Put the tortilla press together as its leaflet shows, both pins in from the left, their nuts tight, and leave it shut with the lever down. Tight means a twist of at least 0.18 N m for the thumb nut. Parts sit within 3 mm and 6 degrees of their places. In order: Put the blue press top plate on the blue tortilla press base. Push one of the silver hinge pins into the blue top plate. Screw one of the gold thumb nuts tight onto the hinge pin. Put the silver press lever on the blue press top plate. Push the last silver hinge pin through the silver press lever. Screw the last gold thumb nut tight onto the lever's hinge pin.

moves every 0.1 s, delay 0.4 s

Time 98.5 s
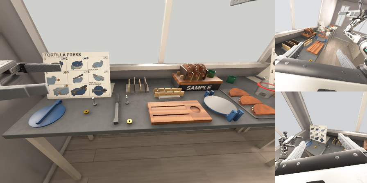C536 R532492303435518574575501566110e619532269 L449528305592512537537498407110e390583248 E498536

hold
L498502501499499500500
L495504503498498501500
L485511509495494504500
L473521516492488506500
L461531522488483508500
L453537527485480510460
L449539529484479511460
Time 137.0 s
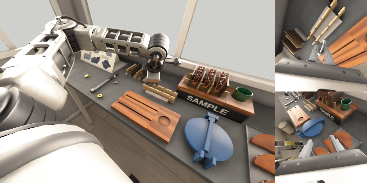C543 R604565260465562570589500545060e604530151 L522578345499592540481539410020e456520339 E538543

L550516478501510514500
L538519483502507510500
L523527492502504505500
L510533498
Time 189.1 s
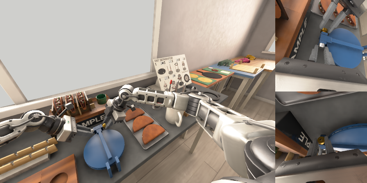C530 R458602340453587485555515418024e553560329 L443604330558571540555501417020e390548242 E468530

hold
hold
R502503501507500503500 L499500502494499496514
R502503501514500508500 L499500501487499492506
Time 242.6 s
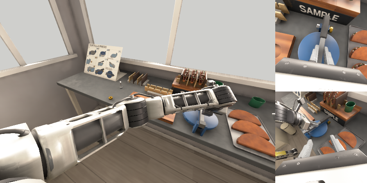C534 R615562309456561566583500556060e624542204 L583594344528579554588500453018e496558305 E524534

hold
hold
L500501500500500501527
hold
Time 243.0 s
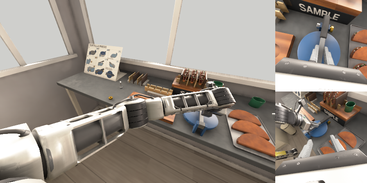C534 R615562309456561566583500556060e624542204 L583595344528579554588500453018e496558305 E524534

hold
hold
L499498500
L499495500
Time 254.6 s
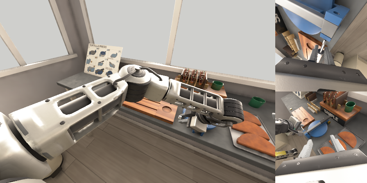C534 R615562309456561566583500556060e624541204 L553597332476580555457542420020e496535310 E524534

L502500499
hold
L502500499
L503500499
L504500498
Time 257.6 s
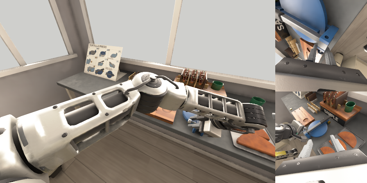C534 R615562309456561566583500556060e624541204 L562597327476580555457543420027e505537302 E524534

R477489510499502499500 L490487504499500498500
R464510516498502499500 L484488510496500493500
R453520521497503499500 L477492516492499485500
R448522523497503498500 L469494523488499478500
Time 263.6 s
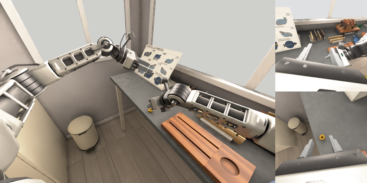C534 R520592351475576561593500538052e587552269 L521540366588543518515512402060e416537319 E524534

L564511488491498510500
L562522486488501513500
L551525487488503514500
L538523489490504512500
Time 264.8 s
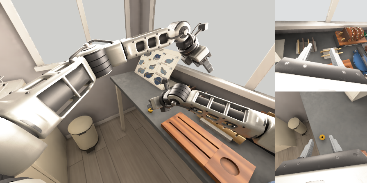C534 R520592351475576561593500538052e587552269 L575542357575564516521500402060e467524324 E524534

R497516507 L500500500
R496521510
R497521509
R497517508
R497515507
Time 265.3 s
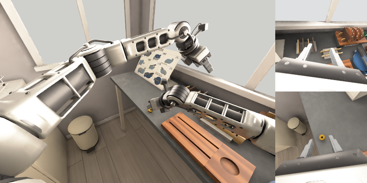C534 R520595353475576561593500538052e585554269 L575542357575564516521500402060e467524324 E524534

R498514506
R498511505
R499506503
R500503501
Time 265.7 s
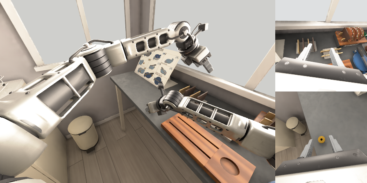C534 R518603356475576561593500538052e581557270 L575542357575564516521500402060e467524324 E524534

hold
hold
R499500500500500500460
R499500500500500500460
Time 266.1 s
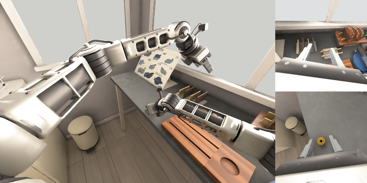C534 R518606358475576561593500538052e579559271 L575542357575564516521500402060e467524324 E524534

R500500500500500500460
R500500500500500500475
hold
hold
R500493500
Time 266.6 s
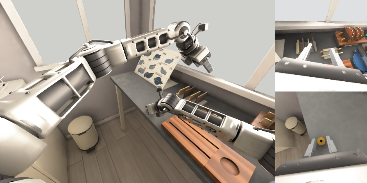C534 R518607358475576561593500538024e579559271 L575542357575564516521500402060e467524324 E524534

R501485500
R502478499499502501500
R505477497498504503500
R513482491495509509500
R522487485491515515500
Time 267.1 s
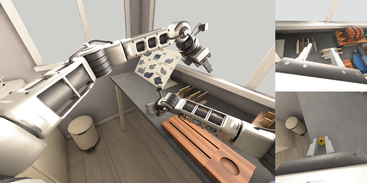C534 R518604358475576561593500538024e580558271 L575542357575564516521500402060e467524324 E524534

R530489480487520520500
R534487477485524524500
R536487475484525525500e532503475
R537486475483526525500
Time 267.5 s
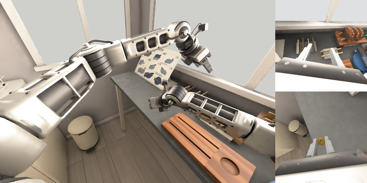C534 R523596354473577558596515524024e586556268 L575542357575564516521500402060e467524324 E524534

R537486476483526526500
R536486476484526526500
R536486476484526525500
R536485476484525525500
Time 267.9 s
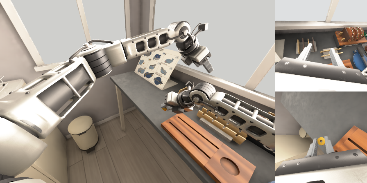C534 R538590344466578552585549483024e599557257 L575542357575564516521500402060e467524324 E524534

R537485476483525526500
R537485476483526526500
R537485477484526525500
R536484477484525525500
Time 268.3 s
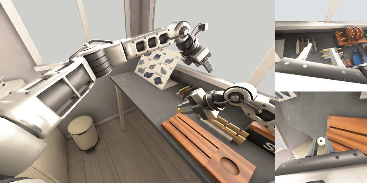C534 R552584334457576549554565447024e608559247 L575542357575564516521500402060e467524324 E524534

R536485478484525525500
R534486480485524523500
R527489484489518518500
R518492489492512512500
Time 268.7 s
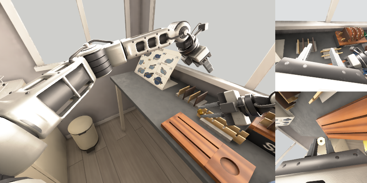C534 R570577323447568551495557418024e617559228 L575542357575564516521500402060e467524324 E524534

R510496495496507507500
R504499498
hold
hold
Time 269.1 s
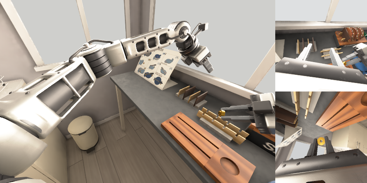C534 R582572316444562555459536417024e621556216 L575542357575564516521500402060e467524324 E524534

hold
B498500496
B493500486
B486500472
L501499498 B478501458
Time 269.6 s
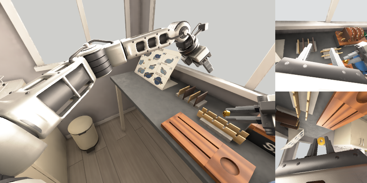C534 R583571315444561555456534417024e621556215 L575542357575564516521500402060e467524324 E524534

R501499498 B472502446
L501499498 B467502436
L500499499500500500500 B465502430
R500500499 L501500499 B463502427
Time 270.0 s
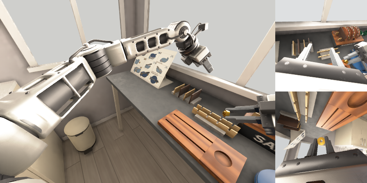C534 R583571315444561555456534417024e621556218 L575542357575564516521500402060e466524324 E524534

B464502428
B465502431
B469502438
R500500501499500500500 B474502448
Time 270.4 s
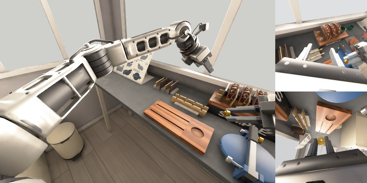C534 R583571315444561556456535417024e621556215 L575542356575564516521500402060e468524324 E524534

L499500501 B480501460
R499500502 L498500502 B487501474
B494500488
R498501502 L498501502
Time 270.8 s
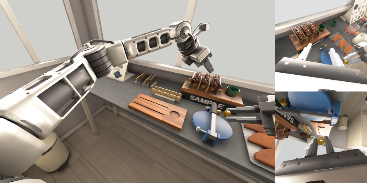C534 R583571315444561555456534417024e621556215 L575542356575564516521500402060e468524324 E524534

L499501502
R500500500
hold
hold
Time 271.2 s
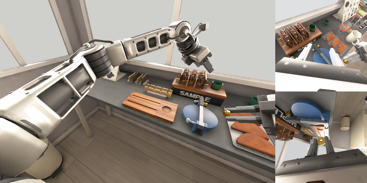C534 R583571315444562555456534417024e621556215 L575541357575564516521500402060e467524324 E524534

hold
R501505499 L499504498500501500500
R502513499 L496509495500503500500
R505530497 L491522490500508501500
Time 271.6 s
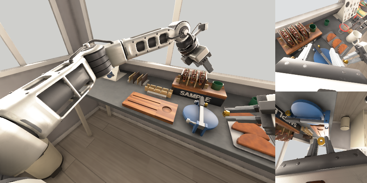C534 R583571315444562555456534417024e621556215 L575541357575564516521500402060e467524324 E524534

R508545496 L487535483500513501480
R509548495 L483548478500517501500
R507543496 L480554475500520501500
R503527498 L478556473500521501500
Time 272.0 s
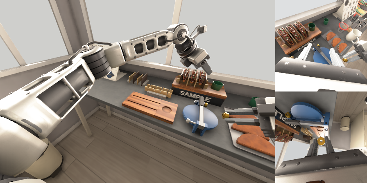C534 R584578314444562555456534417024e621558214 L573546354575565512515500401060e465527325 E524534

R498512501 L478557472500521501500
R495503503 L477557473500521501500
R493501503 L478555474499520501500
R493500504 L481546477499517501500
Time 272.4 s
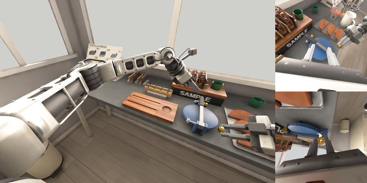C534 R586595313443561555456534417024e619563210 L564568344575566491488501401040e455542326 E524534

R493499504 L485536482500514501500
R495499502 L493522489501509501500
R498500501 L501510493
L506503495
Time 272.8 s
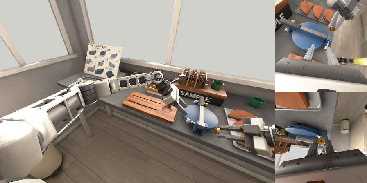C534 R584596314444562555456534417024e618564212 L555591333569566470460500408040e450555324 E524534

R500500500 L508501495
L509500496
L509499496
L506500497
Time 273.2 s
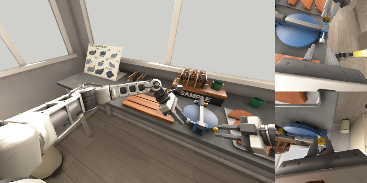C534 R583596315444562555456534417024e618564213 L554597329566567465453500412040e451558323 E524534

L503500498
hold
hold
hold
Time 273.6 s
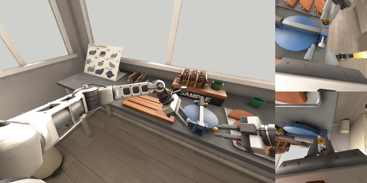C534 R582596315444562555456534417024e618564213 L558597328565567465453500412040e453558323 E524534

L500500501499501500475
L500499501
L500499501500501500500
L500499501500501499500
hold
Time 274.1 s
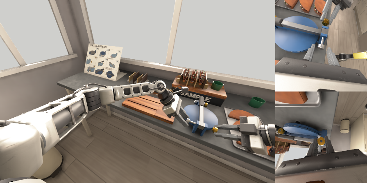C534 R583596315444562555456534417024e618564213 L558597327565567465453500412038e454558323 E524534

L499499501500500500493
L500499500501500501504
L501498499501499502500
L502498499501499503500
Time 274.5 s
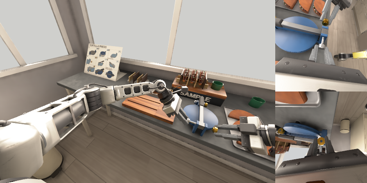C534 R583596315444562555456534417024e618564213 L558597328565567464451500413021e454559323 E524534

L502498499502500503500
L502499499
L503500498
L504500497
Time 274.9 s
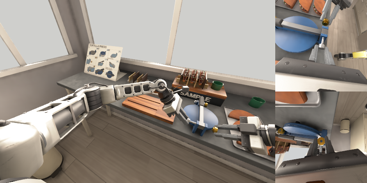C534 R583596315444562555456534417024e618564213 L558597327563569465452500412021e455557323 E524534

L505500497
L505500497
L505500497
L505499498
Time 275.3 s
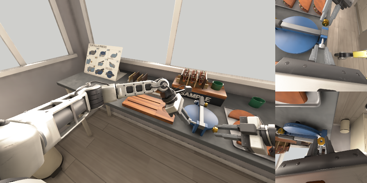C534 R583596315444562555456534417024e618564213 L560596327562571466452500412021e457556323 E524534

L505499498
L504499498
L504499498
hold
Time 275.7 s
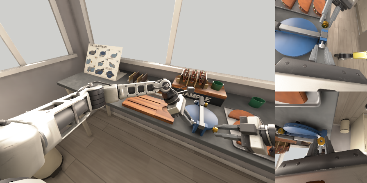C534 R582596315444562555456534417024e618564213 L562596326562571466452500412021e458556323 E524534

hold
L500499500
hold
hold
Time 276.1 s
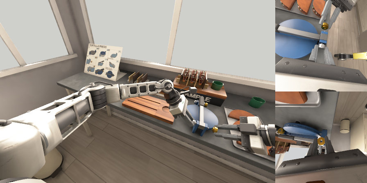C534 R582596315444562555456534417024e618564213 L563596325562571466452500412021e460556323 E524534

R499500500
R498499500501500500500
R497499501
R498500501
R497500501
R496500501500501500500
R495499502
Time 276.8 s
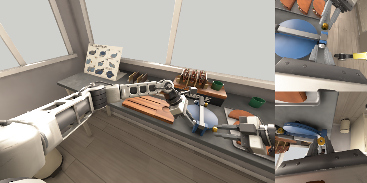C534 R582596315444561556456535417024e618564212 L563596325562571466452500412021e460556323 E524534

R495500503
R495500503
R496500502
R496499502
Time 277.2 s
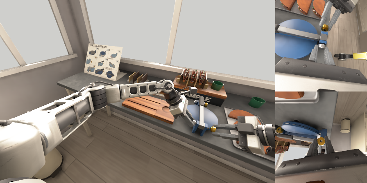C534 R580596316444561556455535418024e618565213 L563596325562571466452500412021e460556323 E524534

R495499502 L500499500
hold
R499499501
hold
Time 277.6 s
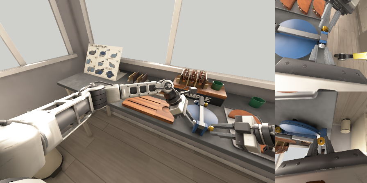C534 R578596317444561556455535417024e618565214 L563596325562571466452500412021e460556323 E524534

hold
hold
R500500499488500507500 L499500502514499493500
R500501498476500514500 L499500503527499486500
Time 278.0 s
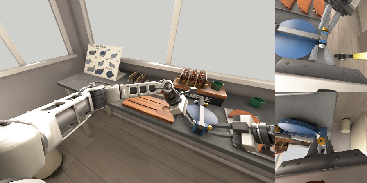C534 R578596317444561556455535418024e618565215 L563597325562571466452500412021e460556323 E524534

R499500498472500515500 L499500504530500484500e471495503
R500500498474500513500 L499500503528500485500e478495502
R500500498476500512500 L499499502527500486500
R500500498476500513500 L499499502527501486500e483521493
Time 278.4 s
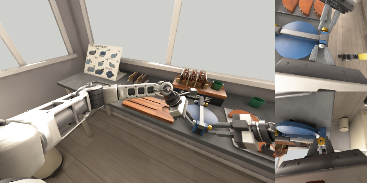C534 R578596317437564545453515413024e617565220 L563596325570569481454522414021e454556324 E524534

R500500498475500513500 L500499501528501485500e484542483
R500499499478500511500 L499499501525500487515
R500500500496500502500 L498500501507500497505e495514493
R501501500515501492500 L498501500486501508500
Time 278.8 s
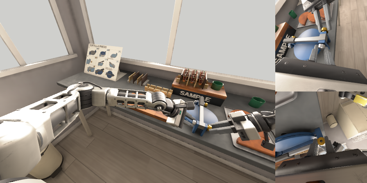C534 R577596316424562521454473415024e613564233 L564596326583555506463563432021e446559323 E524534

R502500500526501486500 L499501499475501513500
R501500501529500484500 L498502500472500515500e515480509
R501500502532500483500 L497503499469499517500e519499501
R501500502539500480500 L498502497462500521500
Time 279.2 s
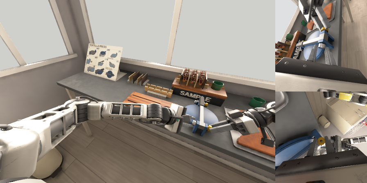C534 R577596316422561516456464418024e612563236 L563596326586549512467572439026e444565320 E524534

R502499502544500477500 L499501495456501523500
R502499502542500478500 L499498495458501521500
R500498501537499480500 L499499496463500519500
R500498501531500483500 L499498497469500516500
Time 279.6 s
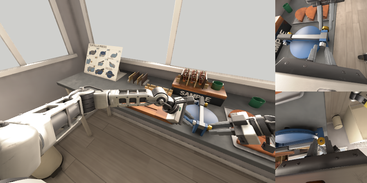C534 R578596317440564548453520414024e617565219 L562597326570569484455526415026e453560323 E524534

R500498501526500486500 L500499498474500514500
R500499501517500492500 L500500499485500509489
R500500500499500501500 L500501500502499500500
R499500500483500510500 L500502502517499492500
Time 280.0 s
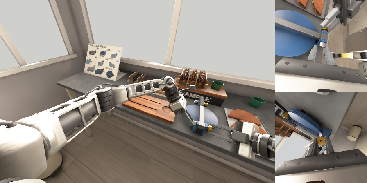C534 R578596317457544579469575441024e617567204 L562596324550566444455464418026e472557320 E524534

R499500500472500515500 L500503503527500486500
R499500499468500518500 L500502503532500483494
R499501499464501520500 L500502503536500481500e456510505
R499502499458501523500 L500502504541500479500
